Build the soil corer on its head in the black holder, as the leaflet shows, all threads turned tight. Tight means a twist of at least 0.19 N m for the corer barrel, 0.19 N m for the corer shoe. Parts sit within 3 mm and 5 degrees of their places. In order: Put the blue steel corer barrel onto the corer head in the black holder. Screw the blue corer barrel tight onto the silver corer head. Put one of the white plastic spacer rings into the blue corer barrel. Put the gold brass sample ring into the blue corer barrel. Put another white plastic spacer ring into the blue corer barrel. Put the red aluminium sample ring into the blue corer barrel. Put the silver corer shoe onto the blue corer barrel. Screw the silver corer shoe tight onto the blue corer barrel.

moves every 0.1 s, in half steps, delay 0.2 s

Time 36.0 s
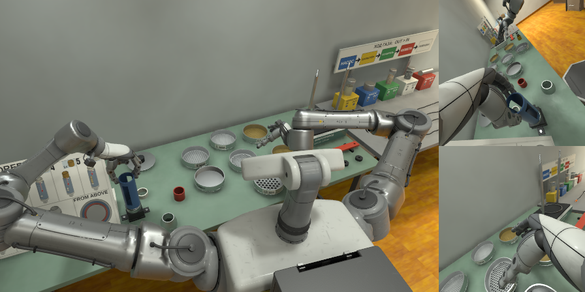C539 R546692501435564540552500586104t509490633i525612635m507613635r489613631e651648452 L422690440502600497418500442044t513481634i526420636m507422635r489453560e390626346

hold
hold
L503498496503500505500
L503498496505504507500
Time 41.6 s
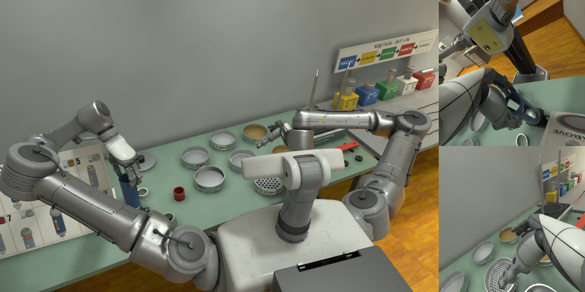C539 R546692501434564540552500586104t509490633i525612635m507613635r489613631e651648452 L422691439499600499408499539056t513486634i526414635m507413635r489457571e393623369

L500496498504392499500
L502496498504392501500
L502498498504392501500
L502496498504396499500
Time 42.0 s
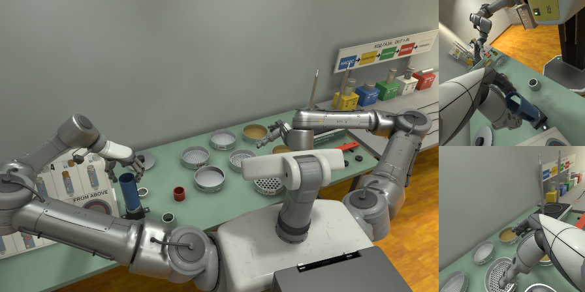C539 R546692501434564540552500586104t509490633i525612635m507613635r489613631e651648452 L422691439499600499407498462056t513486634i526414635m507413635r489457571e390625348

L504496499504404499500
L504494499504434501500
L504494501504472501500
hold
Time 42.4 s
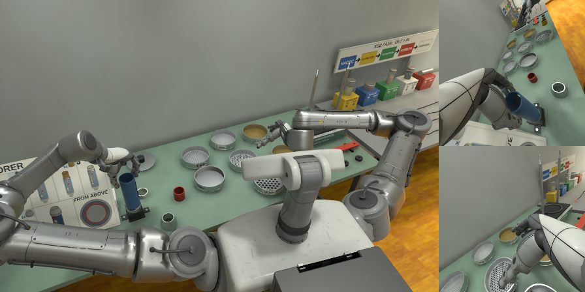C539 R546692501434564540552500586104t509490633i525612635m507613635r489613631e651648453 L422691439500600499455499411056t513486634i526414635m507413635r489457571e390627336

hold
L500498498500504500500t500499500m500501500
L501498496500512500500t501496500i500504500m500504500
L503498496500532500500t501493500i500507500m500508500
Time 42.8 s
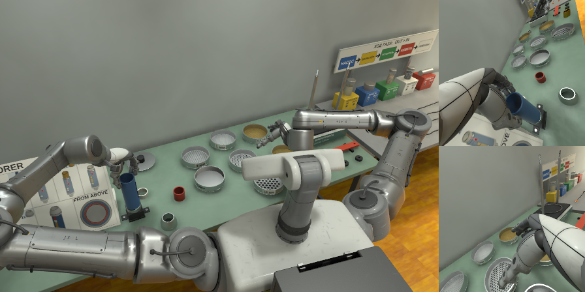C539 R546693501434564540552500586104t509490633i525612635m507613635r489613631e650648453 L422691440500600500461500408056t513486634i526414635m507413635r489457571e390628335

L502500498500554500500t502490500i500510500m500510500
L502500498500578502500t501493500i500499500m500500499
L500500498498596502500t500493499i499502500m500503499r500500499
L500500498498606500500t501484497i499507499m499508497r500500497
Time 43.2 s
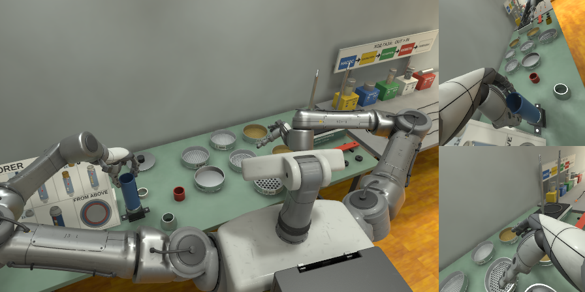C539 R546692501435564540552500586104t509490633i525612635m507613635r489613631e650648453 L422691439499600500436500423046t513481634i526419636m507419636r489457571e389627340

L502500498498608500500t501479495i499513497m499513496
L502500498500610500500t501480496i499513498r500500497e513492609
L502498498500608500500t501478495i499514498m500514497r500500497
L502498498498608502500t501478495i499513498m500513497r500500497
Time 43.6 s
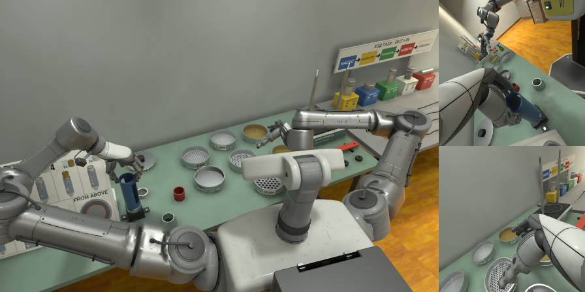C539 R546693501435564540552500586104t509490633i525612635m507613635r489613631e650648453 L422691439499600500401499489045t514479634i526418635m506418635r489457568e390626359

L502498498498608502500t501478495r500500497
L502498498498610502500t501477495r500499497e532492590
L502498498499610504500t501477495r500499497
L503498496499608504500t501477495
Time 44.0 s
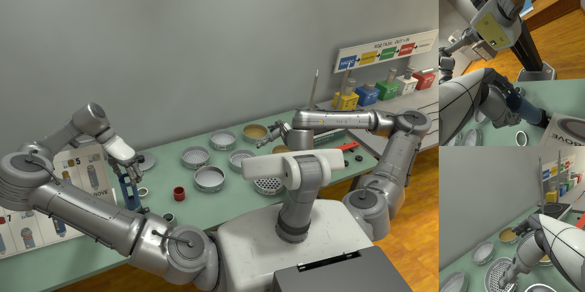C539 R546693501435564540552500586104t509490633i525612635m507613635r489613631e650648453 L422691440501600501422500563044t514480634i526419635m506419635r489456564e395625378

L501498496497606504500t501477495r500499498e530484551
L500498498499608504500t501476495m500511497e536464540
L500498498499610504500t501476495i499511498r500499499e534458526
L500498498499610504500t501476495r499499499
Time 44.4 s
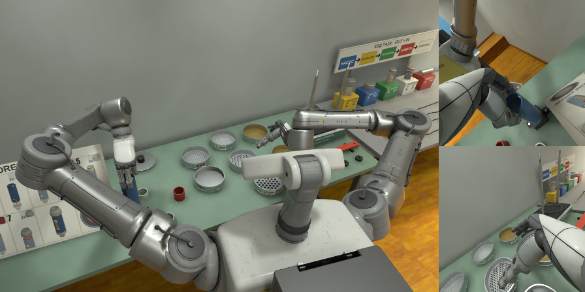C539 R546692501435564540552500586104t509490633i525612635m507613635r489613631e651648452 L423691440501600500490500599044t514480634i526419635m506420635r489455561e401621388

L500498498500608502500t501476495e521460497
L498498498500608502500t500476495e515456484
L500498498500610502500t500476495
L500498498502610502500t500476495
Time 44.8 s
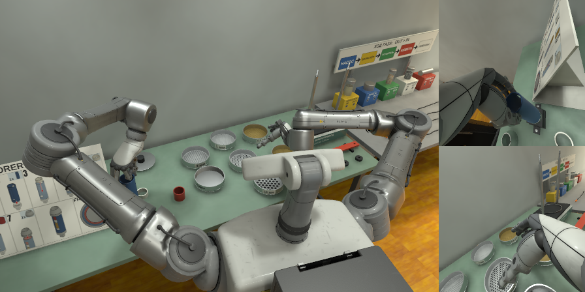C539 R546692501434564540552500586104t509490633i525612635m507613635r489613631e651648452 L423691440501600500564500577044t514480634i526419635m506419635r488454560e405612387

L498498498502608502500t500477495e480490438
L498498498502608502500t500477495m500511497
L500498498502610500500t500476495
L500498498502608500500t500477495
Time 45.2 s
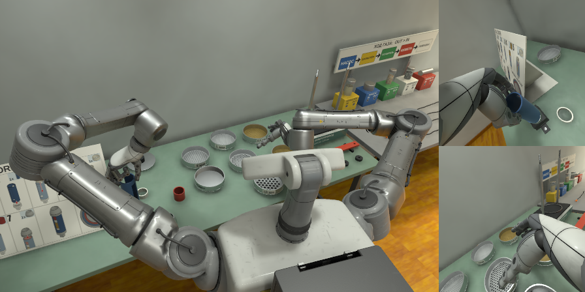C539 R546693501434564540552500586104t509490633i525612635m507613635r489613631e651648452 L423691439500600499600500508044t514480634i526419635m506419635r488454560e401611374

L500498498502602500500t500477495
L500498498504566501500t500477495
Lt500477495
Lt500477495i498512498m500511497
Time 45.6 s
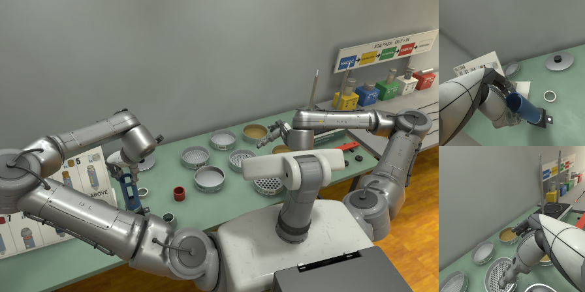C539 R546692501434564540552500586104t509490633i525612635m507613635r489613631e651648452 L423691439499600499579500439044t514480634i526419635m507419635r488454560e394617355

L500498498502500500500t500477495
L500498498t500482497i499509499m500508498
L500498498502496500500t500494499i500503499m500503499
L500498498502490500500t500501500i501500500m499500500
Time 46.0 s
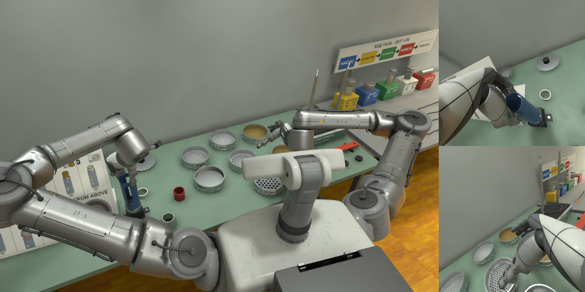C539 R546693501434564540552500586104t509490633i525612635m507613635r489613631e650648453 L423691439499600500576500436045t514480634i526419635m507419635r488454560e393617354

L500498498500470500500i500499500m500499500
L502498498500446500500
L502498500500422500500t500501500i499499500m500499500e530472590
L502498500500402500500t500502500i500497500m500497500
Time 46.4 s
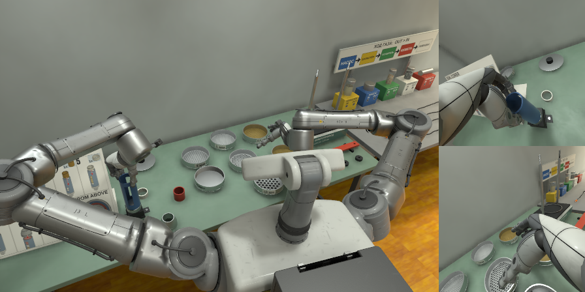C539 R546692501435564540552500586104t509490633i525612635m507613635r489613631e650648453 L422691439500600500586500448048t513482634i526417636m506418636r488454560e395615361

L502498500500392502500t499504500i500496500m500496500r500501503
L502498500500392502500i500497500r501502506e536494591
L500498498500392500500t500501500r501503507
L500498498500390500500r500501506
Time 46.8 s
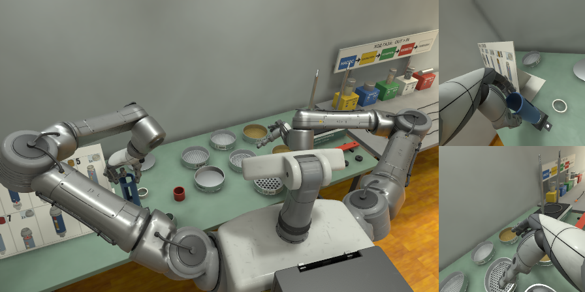C539 R546693501435564540552500586104t509490633i525612635m507613635r489613631e650648453 L423691439500600500599500516054t513485634i526414636m507414636r488455562e402612380

L500500498500390500500r500500505e512520549
L500500498500392500500
L500500498500392500500r500500502
L498500498500392500500e491524507
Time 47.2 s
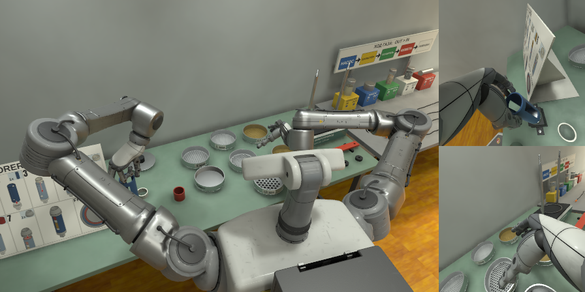C539 R546692501435564540552500586104t509490633i525612635m507613635r489613631e650648453 L423691439499600500557500582055t513485634i526413636m507414636r489456570e405615389

L498500498502392498500
L500498498502392498500
L500498498502392498500e475518466
L498498498502392498500
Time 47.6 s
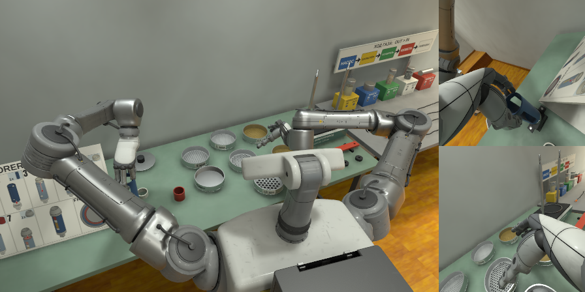C539 R546693501434564540552500586104t509490633i525612635m507613635r489613631e651648452 L423691439499600500482500598055t513485634i526413636m507414636r489456571e401620387

L498498498502392498500
L498498498502392498500
L500498498502390498500
L500498498502390498500
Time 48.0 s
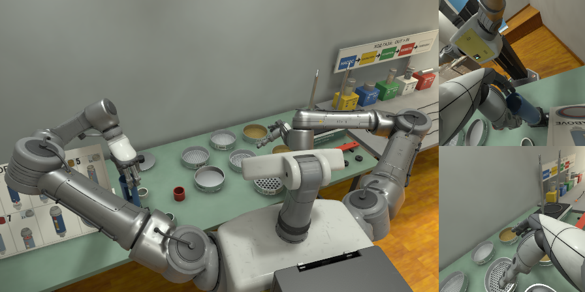C539 R546692501434564540552500586104t509490633i525612635m507613635r489613631e651648452 L423691439499600500418499557055t513485634i526413636m507414636r489456571e395623374

L501498496504392499500
L501498496504392499500
L500498498504392499500
L502498498504394501500
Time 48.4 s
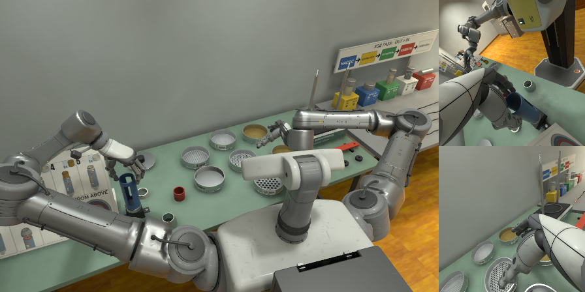C539 R546692501434564540552500586104t509490633i525612635m507613635r489613631e651648452 L422691439499600499402499481055t513485634i526413636m507414636r489456571e390625353

L502496498504396501500
L502494498504404499500
L502494500504434499500
L504496501504470501500
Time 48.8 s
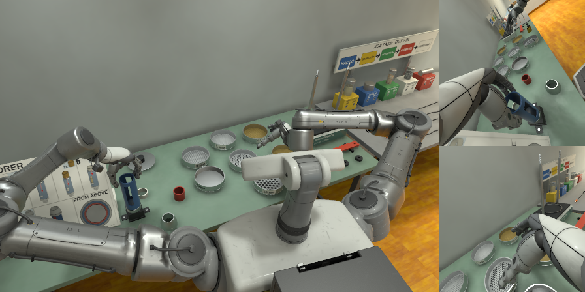C539 R546692501434564540552500586104t509490633i525612635m507613635r489613631e651648452 L422691439499600499443499418055t513485634i526413636m507414636r489456571e390627337

hold
L502498498500500500500
hold
Lt500499500i500501500m500501500
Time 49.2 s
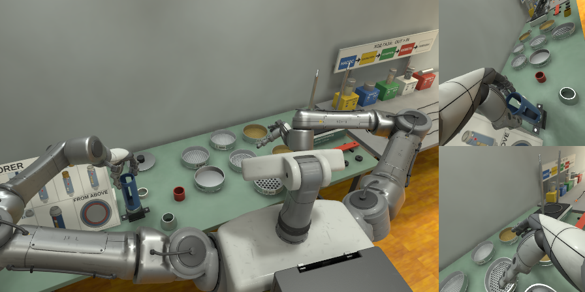C539 R546693501434564540552500586104t509490633i525612635m507613635r489613631e650648453 L422691440499600500462500408055t513485634i526413636m507414636r489456571e390628335

L500498498500504500500t501496500i500504500m500505500
L502498498500508500500t501492500i500508500m500508500
L502498498500524500500t502490500i500510500m500510500
L502498498500546500500t500496500i500501500m500501500
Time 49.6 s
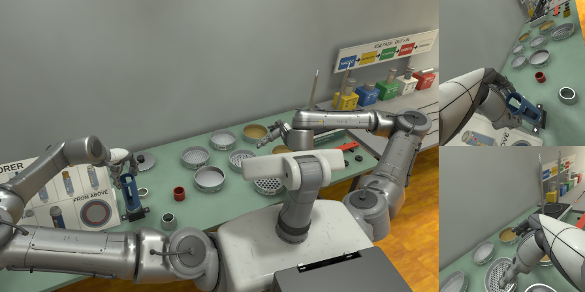C539 R546692501434564540552500586104t509490633i525612635m507613635r489613631e650648453 L422691439500600500460500408050t513483634i526416636m507417636r489456571e390628335

L501500496500572502500t500491498i499504499m500504498r500500499
L501500496500592502500t501482496i498508498m500508496r500500497
L502500498498604500500t502478495i498513498m500513496
L502500500498608500500t501479496r500500497
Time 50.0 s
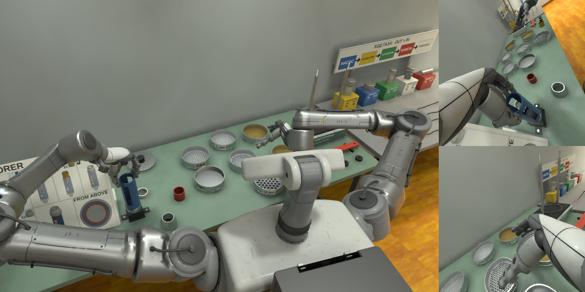C539 R546692501435564540552500586104t509490633i525612635m507613635r489613631e650648453 L422691439499600500427499431046t514480634i526417636m506418636r489456570e389627343

L502498500500608500500t501478495i499513498m500513497r500500497
L502498498500610500500t501477495r500500497e515496608
L502498498500608502500t501477495r500499497
L502498498499608504500t501477495r500499497e528492602
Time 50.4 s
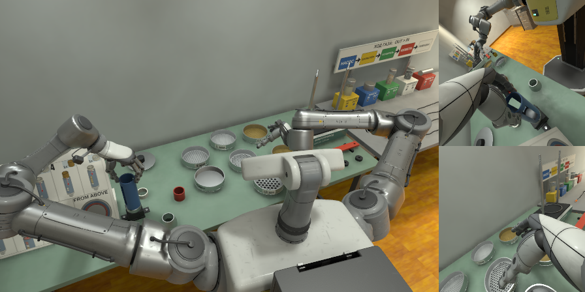C539 R546693501435564540552500586104t509490633i525612635m507613635r489613631e650648453 L422691440500600501400500503044t514479634i526419636m506419635r489456566e391627363

L502498498499608504500t501477495r500499497
L501498496497608504500t501477495r500499497
L501498496497608504500t501477495e533488570
L500498498499608504500t501477495r500499498
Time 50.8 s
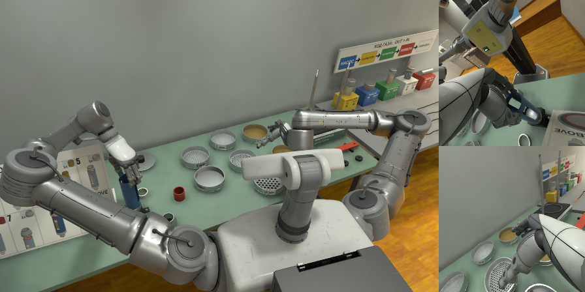C539 R546693501435564540552500586104t509490633i525612635m507613635r489613631e650648452 L423691440501600501432500573044t514480634i526419636m506419635r489455562e396626381

L500498498499608504500t501477495r500499499e532476544
L500498498499608504500t501477495e533462532
L500498498499608504500t501477495e534448516
L498498498502610502500t501477495e528450500
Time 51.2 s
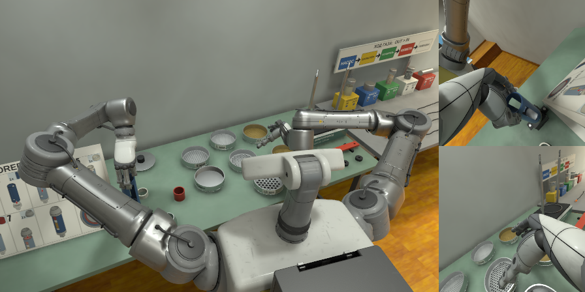C539 R546692501435564540552500586104t509490633i525612635m507613635r489613631e651648452 L423691440501600500504500600044t514480634i526419636m506420635r489454560e402620389

L498498498502610502500t501477495
L498498498502610502500t501477495
L498498498502608502500t501477495e490482460
L498498498502608502500t501477495
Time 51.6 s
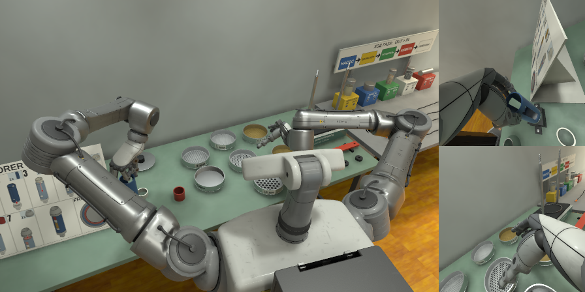C539 R546693501434564540552500586104t509490633i525612635m507613635r489613631e651648452 L423691439501600500574500567044t514480634i526419636m506420635r489454560e405613385

L498498498502608502500t501477495
L500498498502608500500t501477495
L500498498502608500500t501477495
L498498498504608501500t501477495
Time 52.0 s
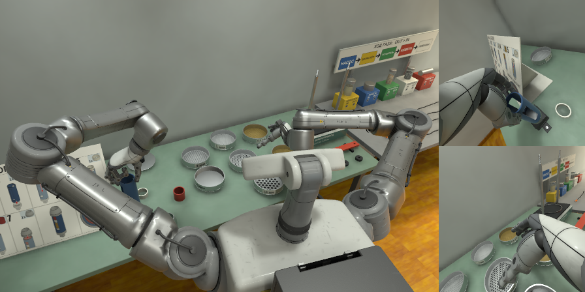C539 R546693501434564540552500586104t509490633i525612635m507613635r489613631e651648452 L423691439500600499600500495044t514480634i526419636m506420635r489454560e399612371

L500498498504580501500t501477495
L500498498504536501500t501477495
Lt500477495
Lt500477495
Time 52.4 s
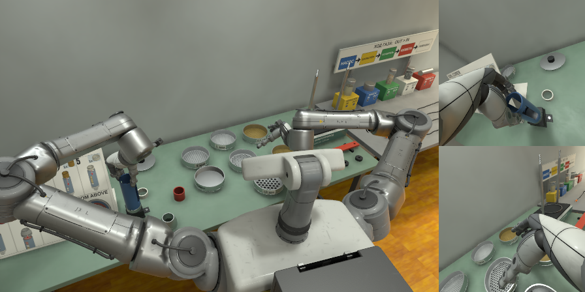C539 R546692501434564540552500586104t509490633i525612635m507613635r489613631e651648452 L422691439499600499577500437044t514480634i526419636m506420635r489454560e393618355

Lt500479496i498511498m500510497
L500498498502498500500t500490499i499505499m500505499
L500498498502494500500t500501500i501500500m500500501
L500498498500476500500i500499500m500499500
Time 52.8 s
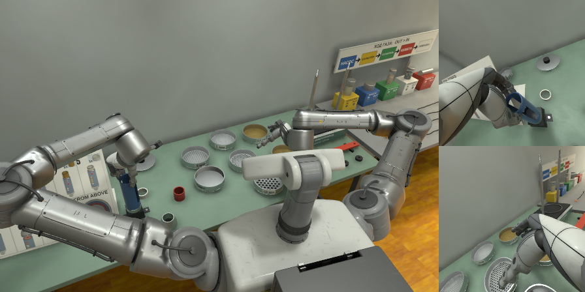C539 R546693501434564540552500586104t509490633i525612635m507613635r489613631e650648453 L423692439499600500577500436044t514480634i526419636m506420635r489454560e393618355

L500498498500454500500
L502498500500428500500t500500499i499499500m500499499e527472581
L502498500500408500500t500501500i500498500m500498500
L502498500500396502500t499504500i500495500m500495500r500501502
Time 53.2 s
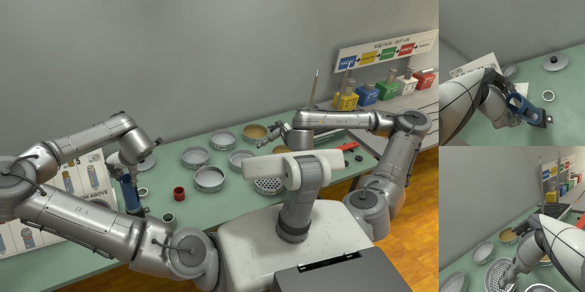C539 R546692501435564540552500586104t509490633i525612635m507613635r489613631e650648453 L422692439500600500590500457048t513482634i526417636m506418636r489454560e396615364

L502498498500392502500i500496500r500501505e535492595
L500498498500390502500t500502500r500503507
L500498498500392500500i499500500r500502507
L500500498500392500500t500499500r500501505e516516551
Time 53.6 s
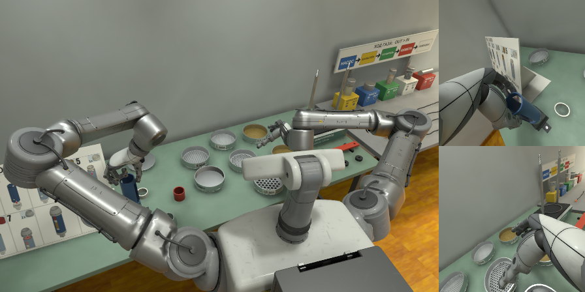C539 R546692501435564540552500586104t509490633i525612635m507613635r489613631e650648453 L423691439500600500595500530056t513486634i526413636m506413636r489455564e403613382

L500500500500392500500r500500503
L500498500500392500500r500500502
L498500498500392498500
L498500498502392498500e486522496
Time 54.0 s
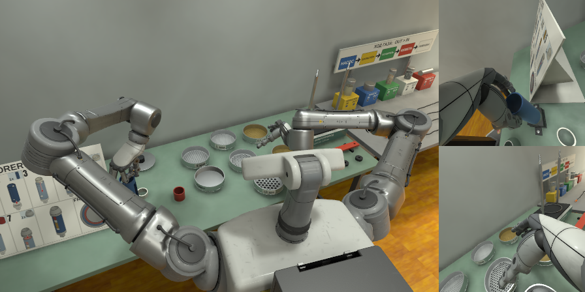C539 R546693501434564540552500586104t509490633i525612635m507613635r489613631e650648452 L423691440499600500545500589056t513485634i525413636m506413636r489457570e404617389

L498498498502392500500
L500498498502392500500
L500500498502392498500
L499500496502392498500e471512441
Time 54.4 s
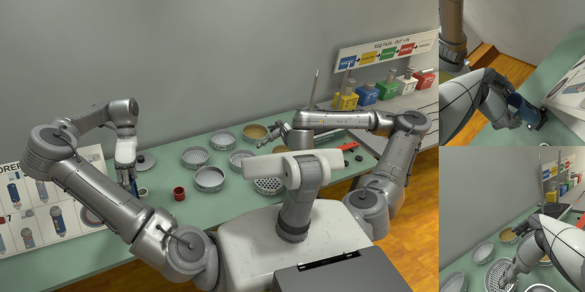C539 R546692501434564540552500586104t509490633i525612635m507613635r489613631e651648452 L423691440498600500469500595056t513485634i525413636m506413636r489457571e400621385

L499498496502392498500
L500496498502392498500
L500498498504392499500
L498498498504392499500
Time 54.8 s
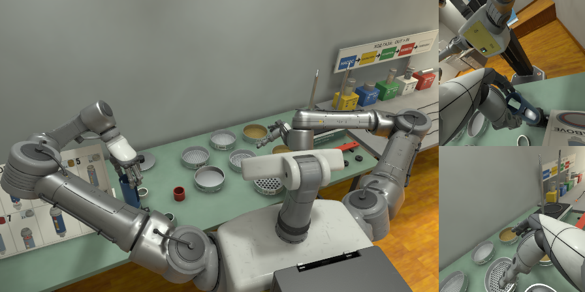C539 R546692501434564540552500586104t509490633i525612635m507613635r489613631e651648452 L423691439498600499411499545056t513485634i525413636m506413636r489457571e394623371

L500498498504390499500
L500496498504390499500
L501496496504392499500
L503496496504398501500
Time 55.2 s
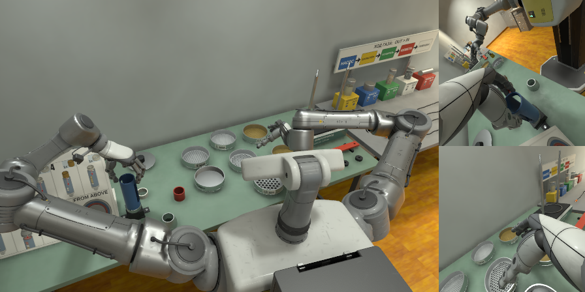C539 R546692501434564540552500586104t509490633i525612635m507613635r489613631e651648452 L422692440499600499406498467056t513485634i525413636m506413636r489457571e390626350

L502496498504402501500
L502496500504422499500
L502496500504460499500
hold
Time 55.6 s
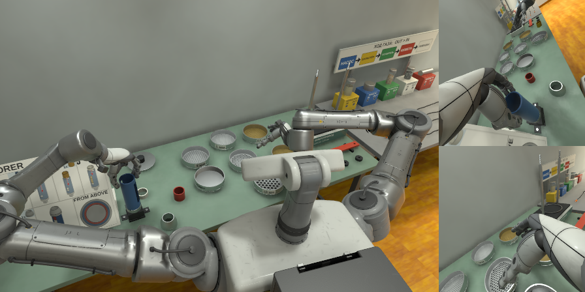C539 R546692501434564540552500586104t509490633i525612635m507613635r489613631e651648452 L422692439499600499452499412056t513485634i525413636m506413636r489457571e390628336

hold
hold
L502498498500504500500t500497500i500503500m500504500
L502498498500512500500t501493500i500507500m500507500
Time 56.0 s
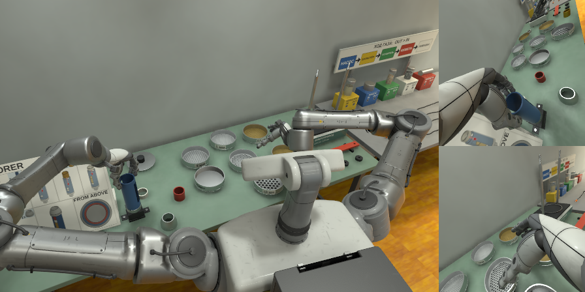C539 R546693501434564540552500586104t509490633i525612635m507613635r489613631e650648453 L422692440500600500461500408056t513485634i525413636m506413636r489457571e390628335

L502498498500530502500t502491500i500509500m500510500
L502498498500552502500t502489500i500510500m501510500
L503500496498578500500t501489498i500506499m500506498r500500499
L501500496498598500500t502475494i499511497m500511495r500500497
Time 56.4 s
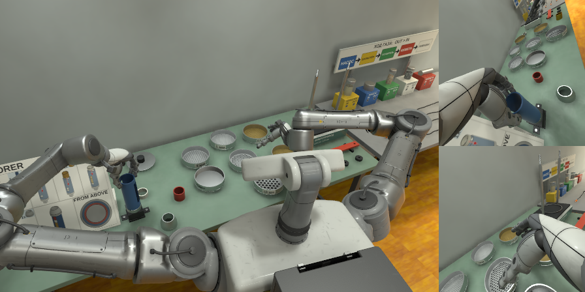C539 R546692501434564540552500586104t509490633i525612635m507613635r489613631e650648452 L422691440499600500447499415046t513481634i526418636m506419636r489457571e390628338

L500500498500608500500t503464488i498517495m499516493
L502500498500610500500t503465490r500500497
L504498499498608500500t503465489i498520495m500519494r500500497
L504498499498608502500t503465489r500500497
